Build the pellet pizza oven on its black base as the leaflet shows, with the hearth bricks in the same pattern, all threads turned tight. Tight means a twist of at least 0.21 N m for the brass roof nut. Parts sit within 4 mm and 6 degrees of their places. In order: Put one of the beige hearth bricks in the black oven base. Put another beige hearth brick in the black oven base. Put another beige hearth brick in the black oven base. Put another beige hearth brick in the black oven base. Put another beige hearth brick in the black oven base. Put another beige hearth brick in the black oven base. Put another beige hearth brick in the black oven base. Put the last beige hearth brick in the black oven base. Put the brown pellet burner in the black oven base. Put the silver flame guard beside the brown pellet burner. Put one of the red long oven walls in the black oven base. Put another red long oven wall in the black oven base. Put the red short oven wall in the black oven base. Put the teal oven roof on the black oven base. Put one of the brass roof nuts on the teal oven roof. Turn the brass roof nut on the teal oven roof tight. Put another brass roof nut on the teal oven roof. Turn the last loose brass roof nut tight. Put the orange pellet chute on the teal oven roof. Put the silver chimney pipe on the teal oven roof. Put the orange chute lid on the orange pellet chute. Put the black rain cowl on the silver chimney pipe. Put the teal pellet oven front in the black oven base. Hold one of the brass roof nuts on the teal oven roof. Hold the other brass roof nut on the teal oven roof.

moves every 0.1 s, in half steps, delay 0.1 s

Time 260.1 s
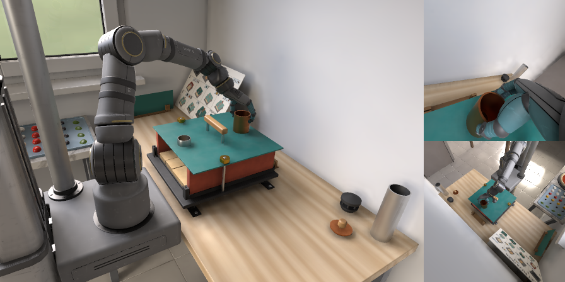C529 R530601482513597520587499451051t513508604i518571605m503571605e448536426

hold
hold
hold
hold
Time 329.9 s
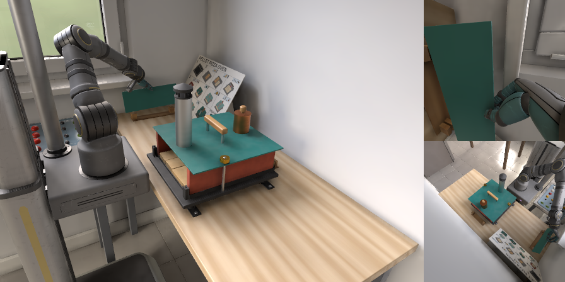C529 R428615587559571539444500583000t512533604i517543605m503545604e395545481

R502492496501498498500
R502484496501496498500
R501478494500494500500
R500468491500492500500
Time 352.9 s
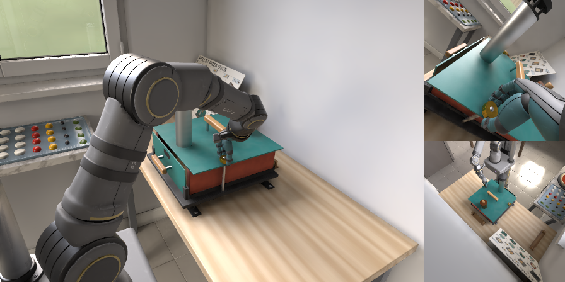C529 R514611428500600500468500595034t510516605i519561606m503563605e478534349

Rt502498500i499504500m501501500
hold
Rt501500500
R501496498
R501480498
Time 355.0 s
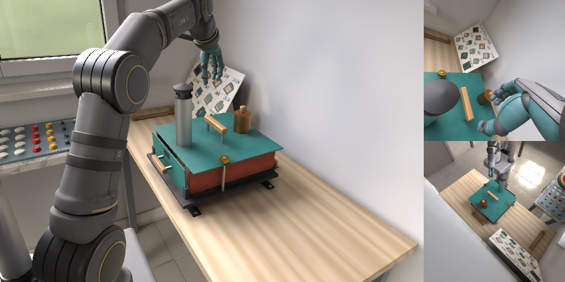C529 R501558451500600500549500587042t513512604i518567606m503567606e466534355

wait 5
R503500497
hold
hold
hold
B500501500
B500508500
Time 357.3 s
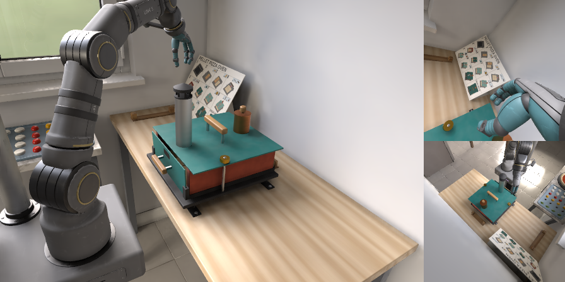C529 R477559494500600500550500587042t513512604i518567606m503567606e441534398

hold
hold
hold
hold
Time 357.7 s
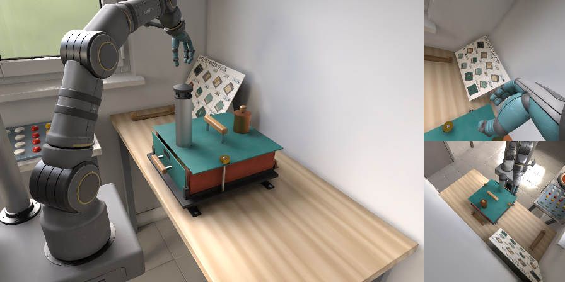C529 R477558493500600500550500587042t513512604i518567606m503567606e441534398

hold
R498510499
R496528500
R494568499
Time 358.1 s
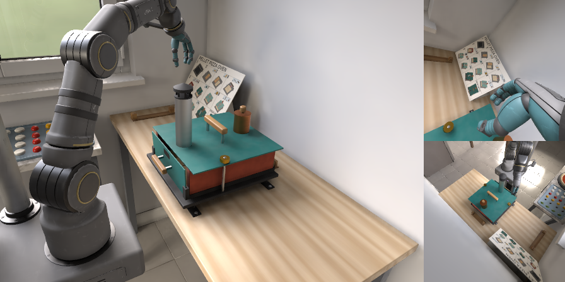C529 R476559494500600500550500587042t513512604i518567606m503567606e441534398

R496604498
R499634497
R502644496
R502648496
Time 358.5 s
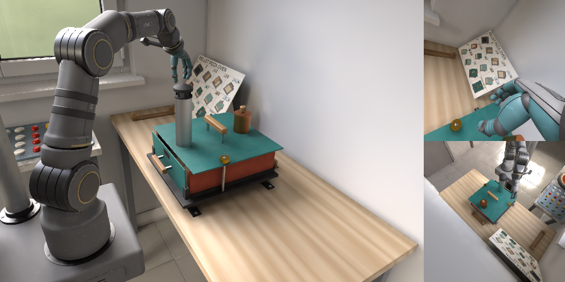C529 R476575494500600500550500587042t513512604i518567606m503567606e439532396

R502642496
R499624497
R501602498
R501566498
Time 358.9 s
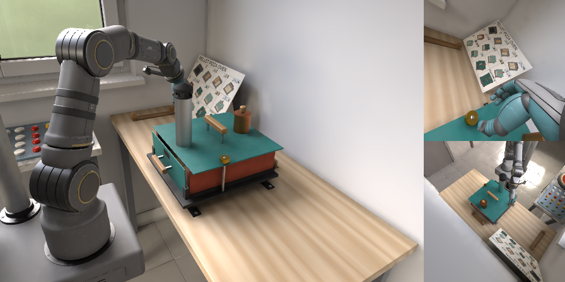C529 R475599494500600500550500587042t513512604i518567606m503567606e440533398

hold
hold
R501502498
hold
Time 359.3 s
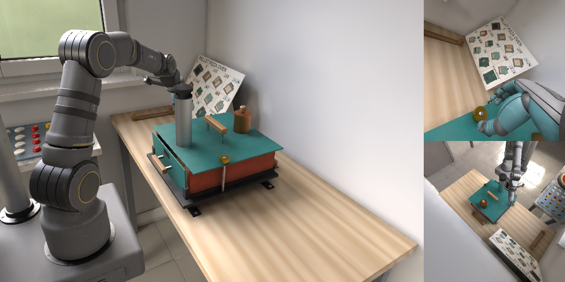C529 R475603494500600500550500587042t513512604i518567606m503567606e440534399

hold
R501508498t500503500i500497500m500497500
R501518498t500507499i500495499m500497499
R500530500t500503500i500498500m500498500
R500534500t500508499i500495499m500497499
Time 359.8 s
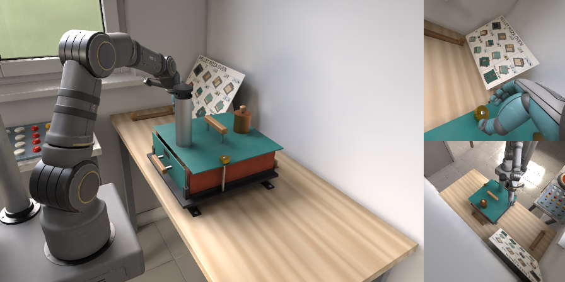C529 R475606494500600500550500587035t513516604i518563605m503564605e440534399

R500534500t500499500i500501500m500499500
R501530498i500501500
R503520499
Rm500501500
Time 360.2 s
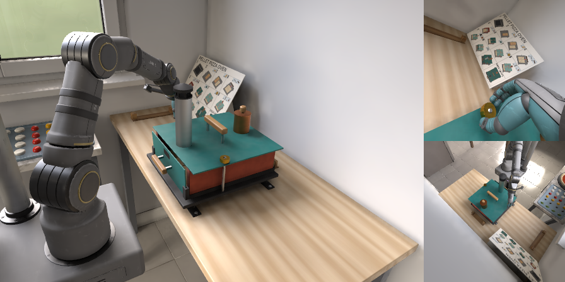C529 R475610494500600500550500587034t513517604i518563605m503563605e440535401

hold
Rt500502500i500498500m500498500
R501500498t500504500i500496500m500495500
Ri500495500
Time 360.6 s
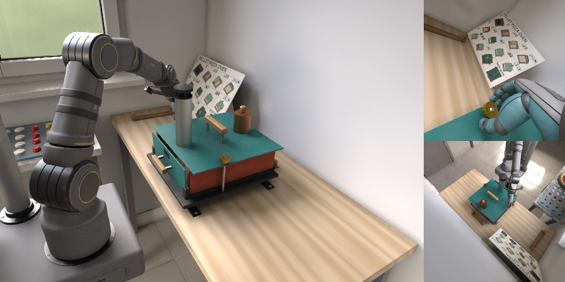C529 R475611494500600500550500587032t513517604i518562605m504561605e440535401

Rt500504500i500496500m500495500
Rt500499500i500496500m500495500
Ri500496500
Ri500496500m500495500
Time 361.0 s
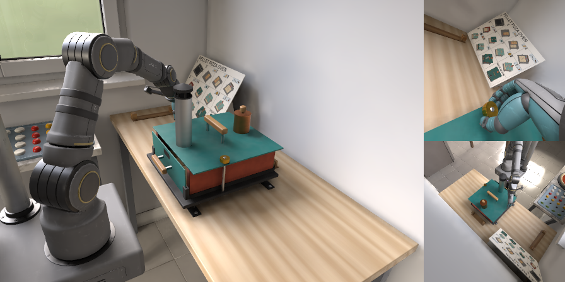C529 R475611494500600500550500587026t513518604i518556605m503555605e440535401

Rt500504500i500498500m500499500
Rt501515497i500492497m500496498
Rt502525493i499486495m500493497
R501498498500502500500t503526491i499483494m500491496
R503498499500520500500t503526491i499482494m501490496
R503498499500542500500
R503498499500558500500
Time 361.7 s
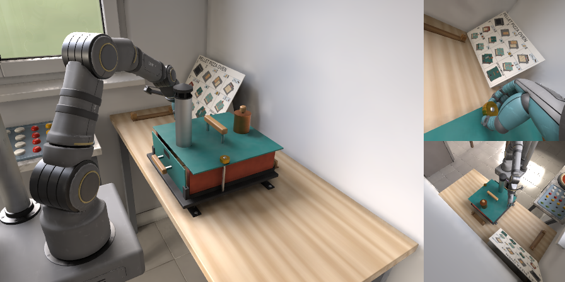C529 R475611494500600500551500586021t512521604i518555605m503554605e440535401

R501498498500564500500t506527490m500490496
R503498497501550498500
R504498495
hold
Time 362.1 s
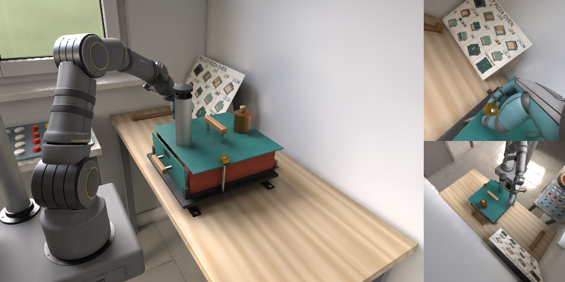C529 R475611495500600500576500565020t512522604i518553605m504556605e432537405

Rm500487495
hold
hold
R505498493499520502500
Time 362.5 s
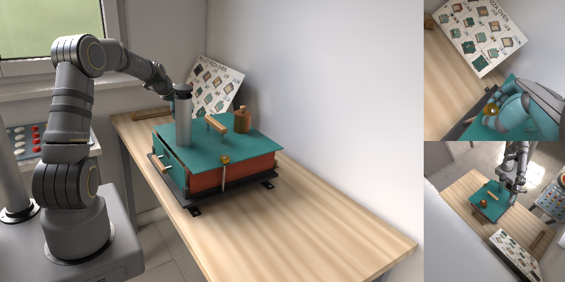C529 R475611495500600501578499563019t511522604i518553605m504556605e432537406

R505498493499536502500
R505498493500536500500
R505498493t508525490i498485494
R506498492498512499500
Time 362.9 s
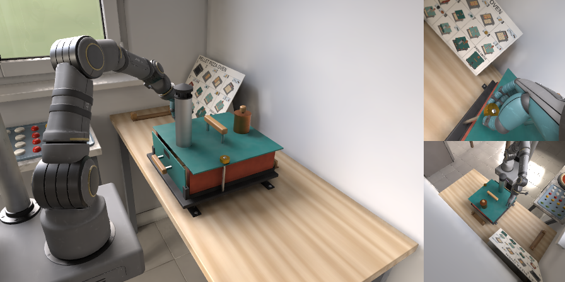C529 R475611495500600501587500550019t510522604i518552605m504556606e430539408

hold
hold
hold
hold
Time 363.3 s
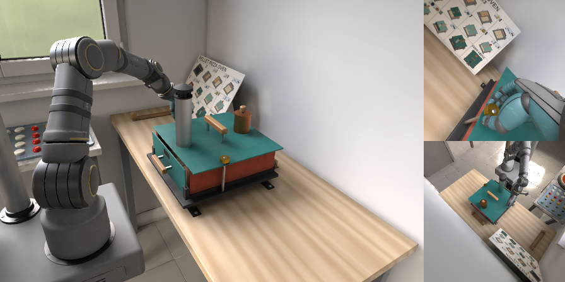C529 R475611495500600501587500549019t511522604i518552605m504556606e430539408

hold
Rt507520494i499489496m500489496
Rt502507499i500496499m500496499
Rt500499500i500501500m500501500
Rt500499500m500501500
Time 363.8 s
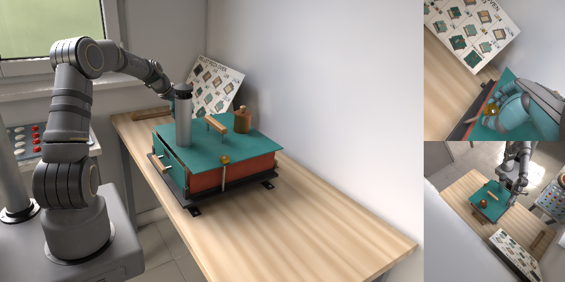C529 R475611495500600500587500548022t511521604i519554605m504557606e430539408

Rt500499500i499501500m500502500
Rt499498500i499501500m500502500
Rt500495500i499505500m500505500
Rt501493500i499508500m500506500
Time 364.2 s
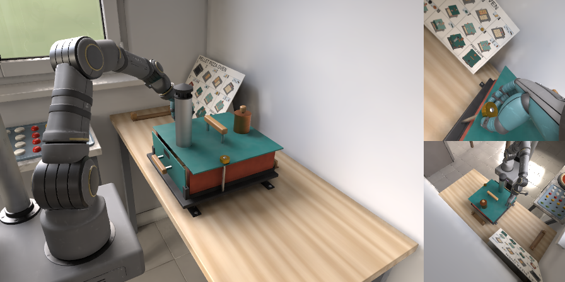C529 R475611494500600500588500548027t511519604i518557606m504559606e430539408

Rt501495500i500508499m500505499
Rt501498500i500504500
hold
hold
hold
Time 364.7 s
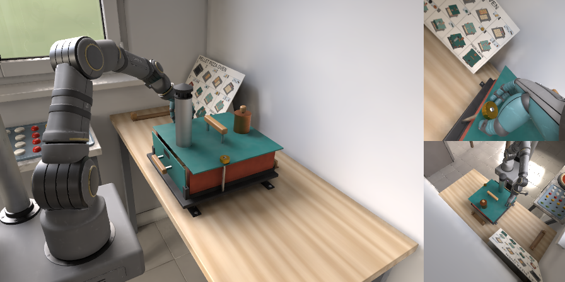C529 R475611494500600500588500548039t512514604i518565605m504565605e430539408

R501488498
R501476498
R501462498
R498454499
R475446502
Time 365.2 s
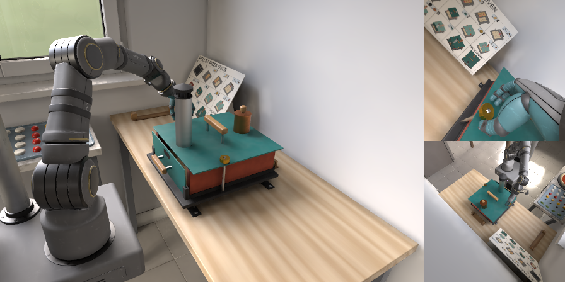C529 R475607494500600500588500548039t512514604i518565605m504565605e430538407

R447440506t500498500i500503500m500502500
R424438509t500494500i500506500m500506500
R415436509m500505500
R415438509
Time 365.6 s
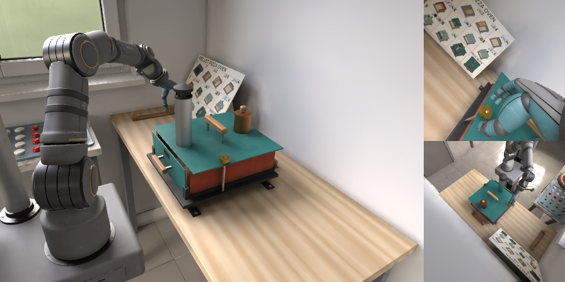C529 R467599495500600500588500548046t512510604i518569606m504569605e428537405

R418440508
R427448508
R439456506
R462470503
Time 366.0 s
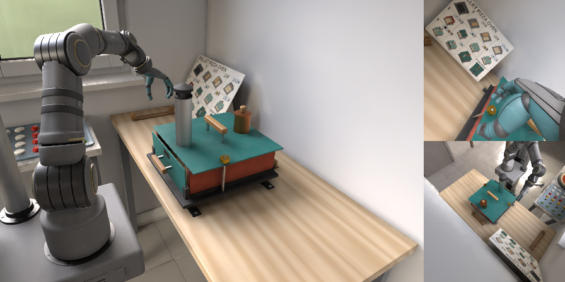C529 R453589496500600500588500548050t512508604i518570605m504570605e424536403

hold
hold
hold
R500498500
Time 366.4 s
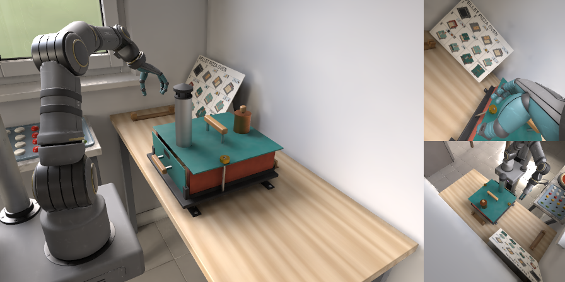C529 R450587497500600500588500548050t512508604i518570605m504570605e424536403

hold
hold
hold
hold
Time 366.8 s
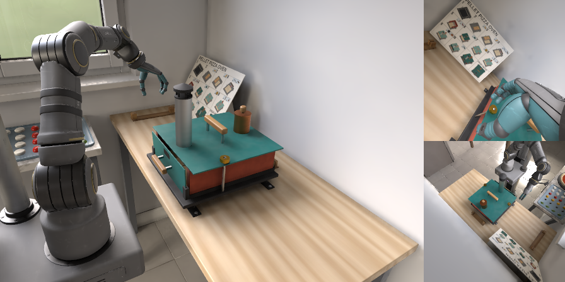C529 R450587497500600500588500548050t512508604i518570605m504570605e424536403

hold
hold
hold
hold
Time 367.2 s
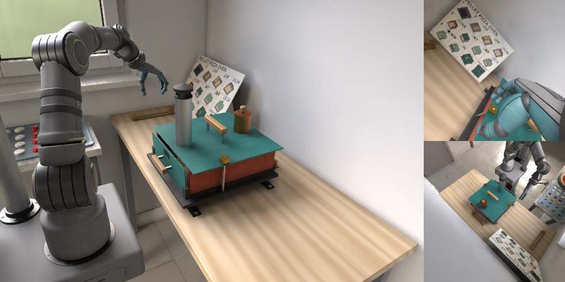C529 R450587497500600500588500548050t512508604i518570605m504570605e424536403

done
